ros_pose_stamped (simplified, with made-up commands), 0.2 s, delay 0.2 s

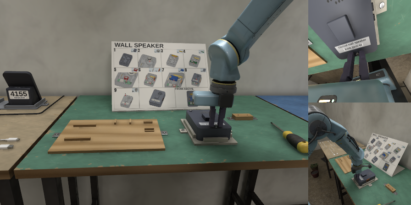R 508 -101 863, 0 0 -100, -37 -93 0, 13. Base. Camera 79 264 1091, 89 -34 -31, -35 -94 3
pose: {position: {x: 0.5080, y: -0.1008, z: 0.8626}, orientation: {x: 0.982, y: -0.187, z: -0.002, w: 0.001}}
gripper: {position: 0.0129}
base: {forward: 0.0000, left: 0.0000, turn_left: 0.000}

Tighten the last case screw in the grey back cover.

pose: {position: {x: 0.5069, y: -0.0987, z: 0.8615}, orientation: {x: 0.898, y: -0.439, z: -0.001, w: 0.001}}
gripper: {position: 0.0065}
base: {forward: -0.0002, left: 0.0001, turn_left: 0.000}
